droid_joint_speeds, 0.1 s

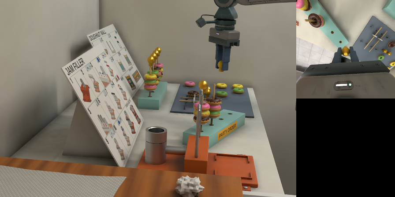R joints -65 54 -88 99 54 82 129, 540 100 199, 0 -1 -100, 33 -95 1, 25. Torso joints 520. Base. Camera 923 1522 485, -9 -96 -27, -100 9 2

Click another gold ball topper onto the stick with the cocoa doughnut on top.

[-0.10, 0.10, 0.10, -0.49, 0.09, 0.23, 0.49, 1.00, 0.001, 0.000, 0.000, 0.00]
